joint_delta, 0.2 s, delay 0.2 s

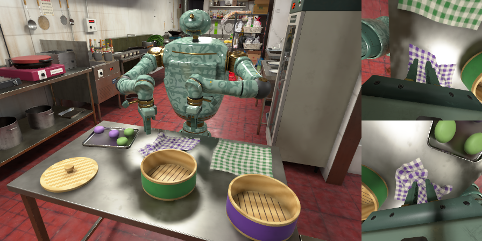R joints 78 18 -62 80 114 -133 -28, 557 -105 102, -1 0 -100, -76 -65 1, 20. L joints 87 28 -82 105 119 -117 23, 463 92 100, -1 1 -100, 100 -4 -1, 20. Torso joints 275. Base. Camera 1354 280 554, -87 -25 -42, -28 96 1

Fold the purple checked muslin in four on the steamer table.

R458454557374368553260500 L446507490523433527481500 B500500500
